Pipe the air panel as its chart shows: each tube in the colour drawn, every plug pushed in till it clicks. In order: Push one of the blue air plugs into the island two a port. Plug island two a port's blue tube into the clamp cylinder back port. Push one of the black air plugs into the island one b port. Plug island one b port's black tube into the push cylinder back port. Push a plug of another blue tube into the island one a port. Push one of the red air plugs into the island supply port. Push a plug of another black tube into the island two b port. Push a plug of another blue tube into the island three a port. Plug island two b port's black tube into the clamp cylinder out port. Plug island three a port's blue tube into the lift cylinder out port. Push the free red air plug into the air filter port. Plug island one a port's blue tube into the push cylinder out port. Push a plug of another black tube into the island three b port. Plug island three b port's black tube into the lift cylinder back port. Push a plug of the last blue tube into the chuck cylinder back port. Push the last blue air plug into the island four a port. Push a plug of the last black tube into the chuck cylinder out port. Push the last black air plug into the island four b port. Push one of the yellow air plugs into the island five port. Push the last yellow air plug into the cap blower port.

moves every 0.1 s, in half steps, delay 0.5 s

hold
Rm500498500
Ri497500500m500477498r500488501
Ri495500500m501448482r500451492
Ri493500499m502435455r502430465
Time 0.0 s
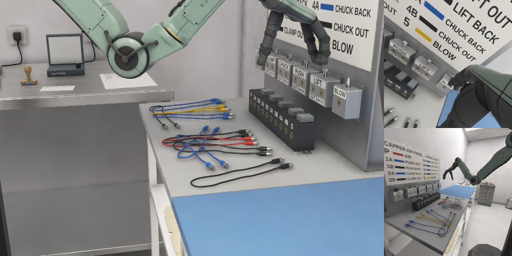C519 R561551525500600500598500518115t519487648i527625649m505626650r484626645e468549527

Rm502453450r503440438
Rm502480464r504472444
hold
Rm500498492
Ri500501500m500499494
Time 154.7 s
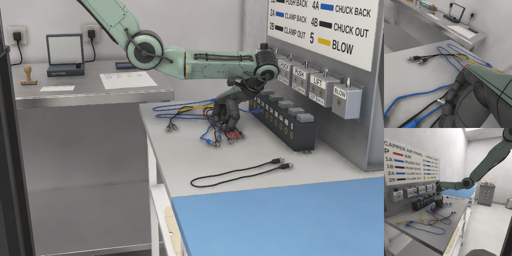C519 R527621597481598490456500590001t523539628i525566631m508552588r487548578e471553572

Rm500500496r500501497
Rr500501497
Rm500501498
Rt501507497m500501498r500501498
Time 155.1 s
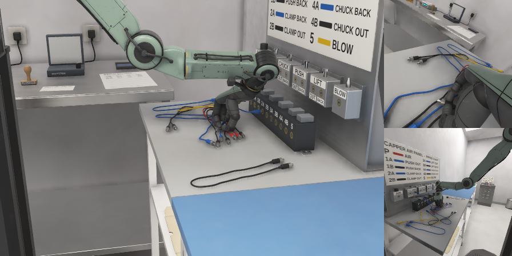C519 R527621597481598490456500590000t522540628i525565631m508552583r487549573e471553572

hold
hold
hold
hold
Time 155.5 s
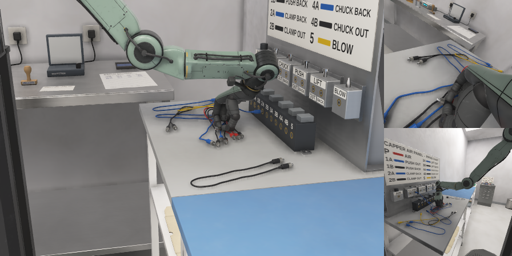C519 R527621597481598490456500590000t522540628i525565631m508552578r487550570e471553572

hold
hold
hold
hold
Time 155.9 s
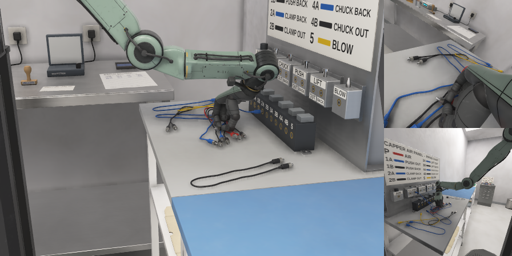C519 R527621597481598490456500590000t523540628i525565631m508553576r487551568e471553572

hold
hold
hold
hold
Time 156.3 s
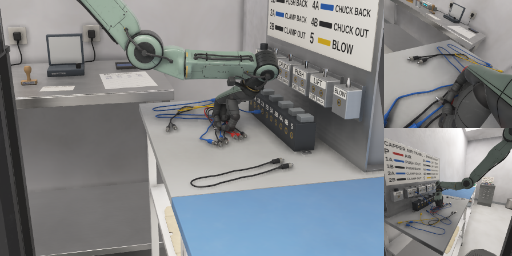C519 R527621597481598490456500590000t523540628i525565631m508553576r487551568e471553572

hold
hold
hold
hold
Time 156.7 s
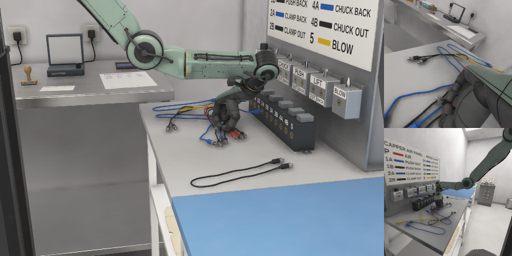C519 R527621597481598491456500590000t523540628i525565631m508553576r487551568e472553572

hold
hold
hold
hold
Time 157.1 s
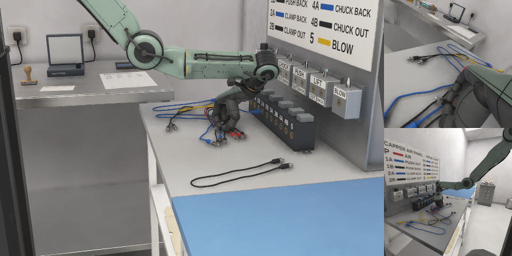C519 R527621597481598491456500590000t523540628i525564631m508553576r487551568e472553572

Rt501507498i501494497m500501500r500501500
hold
hold
Rt501508498
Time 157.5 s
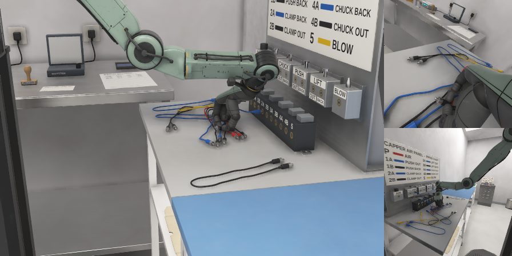C519 R527621597481598491456500590000t522539628i525564630m508553576r487551568e472553572

hold
hold
hold
hold
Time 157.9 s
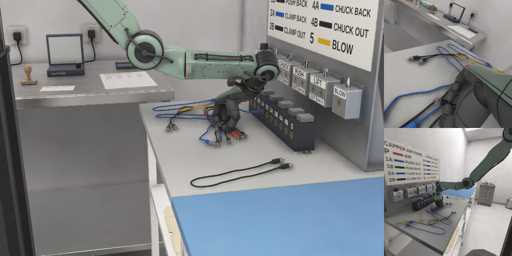C519 R527621597481598491456500590000t522540628i525563630m508554576r487552568e472553572

hold
R500488500500502497500t501510496i502490495m500500501
R498474501501506494500t502517492i503484490m500500502r500499501
R500466500501516494500t503520489i504481487m500500501
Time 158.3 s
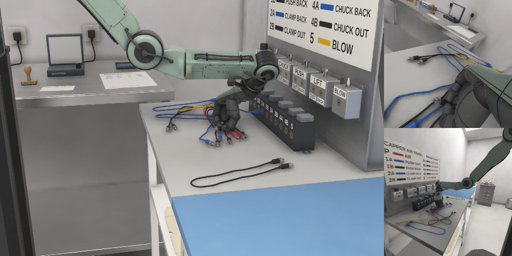C519 R527621596481598491456500590000t522541629i525564631m508554576r487552568e472553572

R502466499502528499500t503519490i504483488
R504466499501542504500t503521489i503481487m500500499r500501499
R509468498501550507500t503519490i503483489
R507474499501550504500t504519490i504482488m500500499
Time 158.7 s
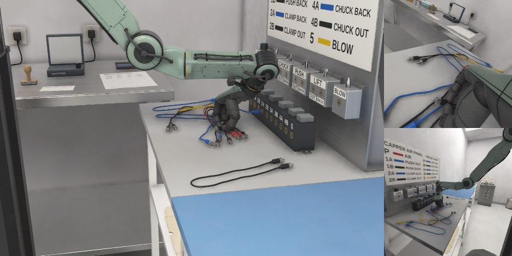C519 R527620597481598491456500590000t522541629i525564631m508554576r487552568e471553572

R504478499501542502500t504521488i504480486
R502488499500524500500t505523487i505479484
R500496500500508500500i505479484
Rt505521488i504481486
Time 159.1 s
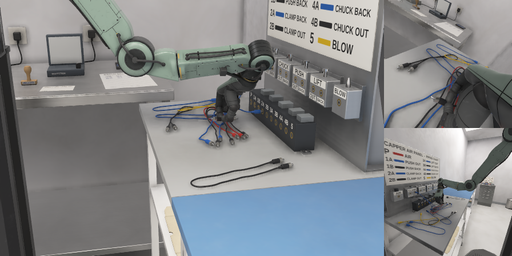C519 R528612597481598495476501597000t521544628i525561630m508554577r487551568e465557570

Rt505517491i504485489m500501499r500500499
Rt504513494i502488492
Rt504510496i502491495
Rt504507497i501494496m500499502r500499502
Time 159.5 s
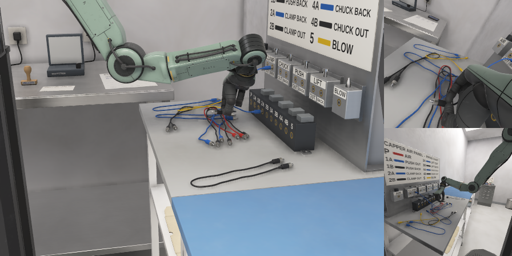C519 R529607597479598501505500600000t520544629i526560630m508554576r487552567e459561568

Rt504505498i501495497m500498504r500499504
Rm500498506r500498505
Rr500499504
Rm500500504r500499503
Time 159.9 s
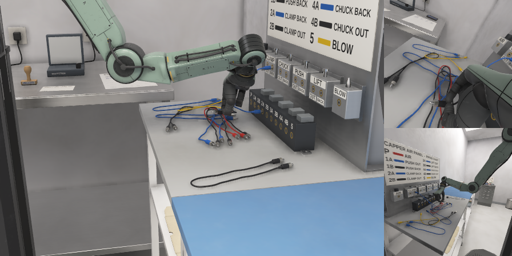C519 R529608597478598501506500600000t519544629i526561630m508555575r487552567e459561568

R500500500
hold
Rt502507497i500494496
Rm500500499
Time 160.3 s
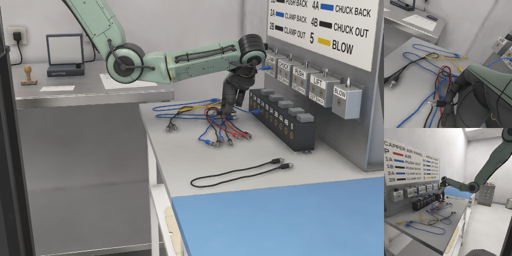C519 R529608597478598501506500600000t520543629i526560630m508553579r487551570e459561567

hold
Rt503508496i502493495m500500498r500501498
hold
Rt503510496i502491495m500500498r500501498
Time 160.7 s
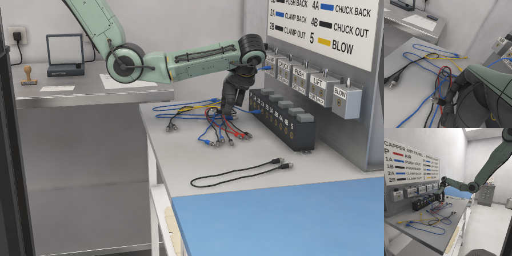C519 R529608597479598501506500600000t520543629i526560631m508553583r487550573e459561568

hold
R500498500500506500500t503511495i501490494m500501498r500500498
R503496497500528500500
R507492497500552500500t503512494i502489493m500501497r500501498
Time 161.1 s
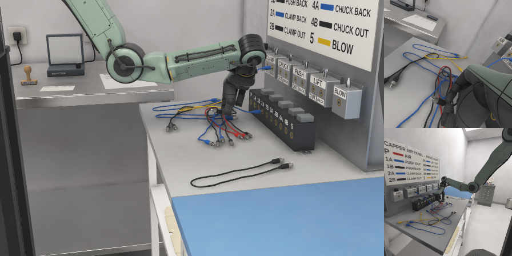C519 R529608597479598501506500600000t520543629i526560631m508553582r487550573e459561568

R509488495500568500500i503489492
R509486495499578498500t504513493i503488492
R509486498499582498500t504514493
R509488498500582500500i503487491m500499501r500499501
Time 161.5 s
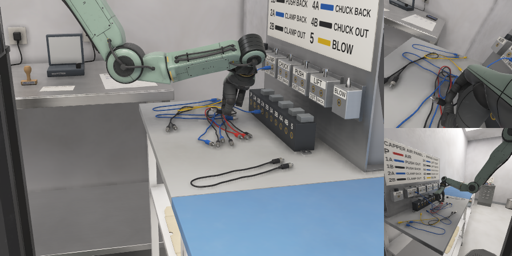C519 R529607597479598502508500600000t520544629i525560631m508553580r487551570e458561567

R509490498499578498500t504515492m500499502
R507494497499574498500i503486490r500499502
R506496498499570498500t504516492m500500502
R507498499499566498500t504517491i503485489
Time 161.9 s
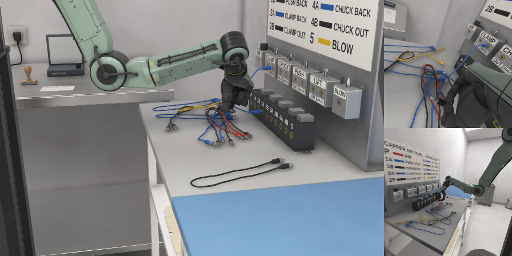C519 R531605596482598511553501585000t520544629i525560631m508554577r487552569e445567567

R507500499499562498500
R506502501499562498500
R506504501499562498500t504518490i503484488
R504504499500560500500
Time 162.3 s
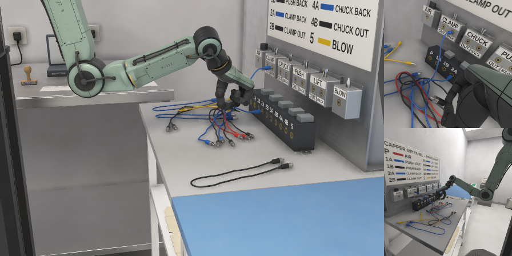C519 R533603596491598519592501540000t520544629i525560631m508553578r487551570e430571569

R506502501500562500500t505519489i504483487m500500499r500500499
R508500501498564501500
R508502501498564501500t505520488i504482486
R507504502498566501500
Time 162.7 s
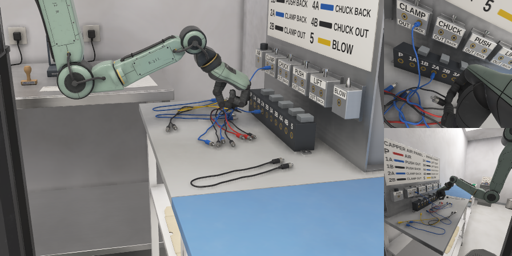C519 R535603596501598521600500491000t520544629i526560631m508553580r487550571e422572571

R507506502498570501500t505521487i504481485m500500499r500501499
R513510503500574500500
R517516502500578500500t505522487i504480485m500501498
R521526501498572501500t505523486i504480484
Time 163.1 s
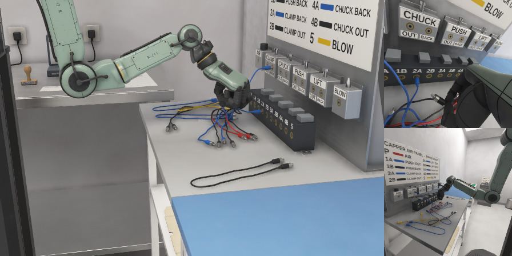C519 R537603596511598518584500446000t520544629i525560631m508553579r487550570e424572573

R523534500500560503500
R524540498500554503500t506524485i505479483r500500499
R522544498501546502500
R517546499500534500500
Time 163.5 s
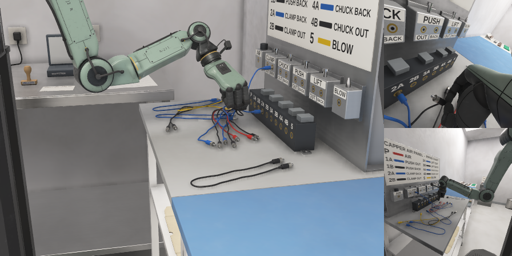C519 R539605596519598510545500411000t520544629i526560631m508553578r487551569e435570580

R509540498500520500500
R503530500
R500516500t505523486i505480484m500500499r499500499
R500506500500500500500i505479484
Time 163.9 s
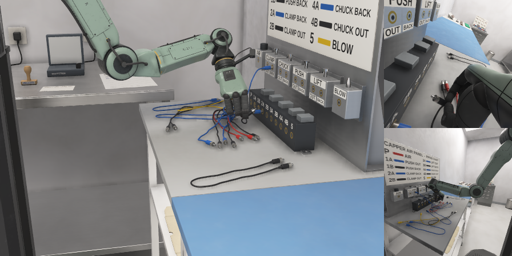C519 R544612595521598499498499400000t520544629i526560631m508554577r487551569e452562589

Ri505479483
Rt505521488i504481486
Rt505518490i504483488m500500501r500500501
Rt504515492i503486490
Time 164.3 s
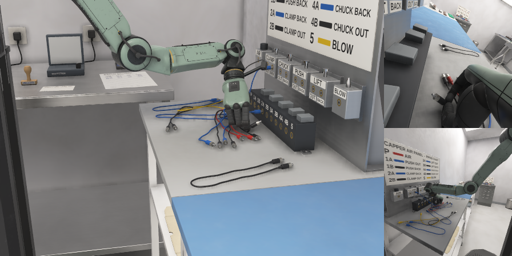C519 R546621595520598495481499402000t520545629i525560631m508554577r487551568e459558592

Rt504514493i503487491m500499503r501499503
Rt504515492
Rt504514492m500499503r500499502
hold
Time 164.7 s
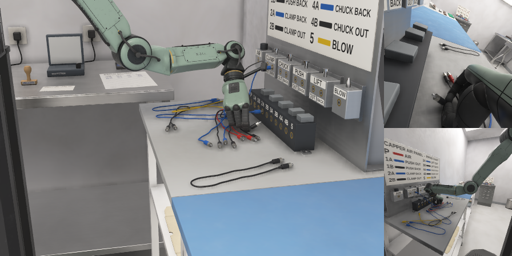C519 R546621595520598495480499402000t520545629i526560631m509554576r486551567e459558592

Rt504513493r500500501
Ri503488492
Rt504512494i503489493m500500501r500500501
hold
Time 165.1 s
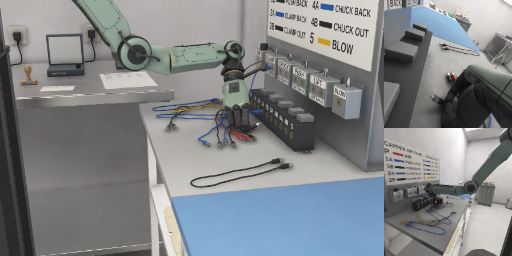C519 R546621595520598495480499402000t520545630i525560631m509553578r487551570e459558592

hold
hold
hold
Rt503511494i502490493m500500501r500500501
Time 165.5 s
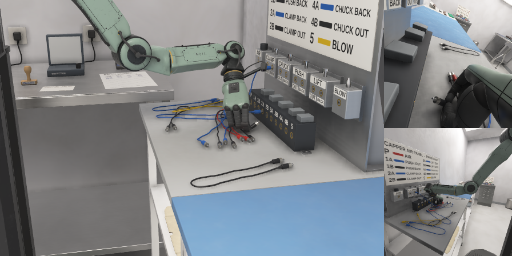C519 R546621595520598495481499402000t520544629i525560631m509553580r486550571e459558592

Rt503510495i502491494
hold
R503500500r500499501
Rm500500501
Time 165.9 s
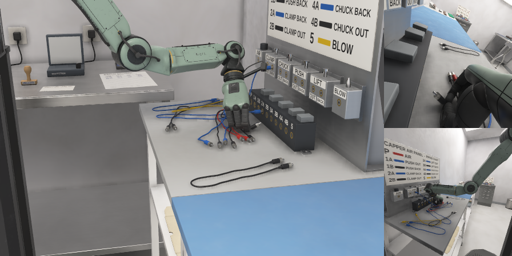C519 R546621595520598496481500402000t520544629i525560631m509553581r486550571e459558592

hold
hold
hold
hold
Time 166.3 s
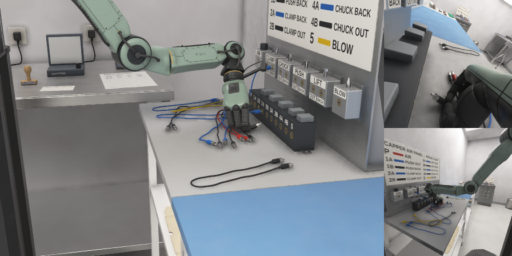C519 R546621595520598495480500402000t520544629i526560631m509553581r486550572e459558592

Rt503511494i502490493
hold
hold
Rt503512494i502489493
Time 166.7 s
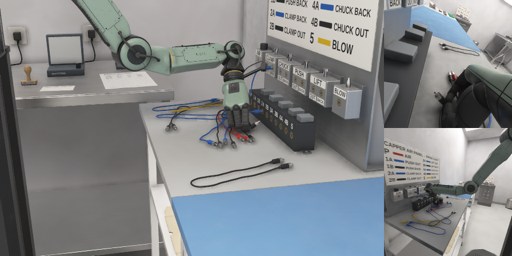C519 R546621595520598496481500402000t520544629i526560631m509553582r486549573e459558592

Rt504511495i502490494
Ri502489493m500500499
Rt503510495i502491494r500501499
Rt503507497i501493496
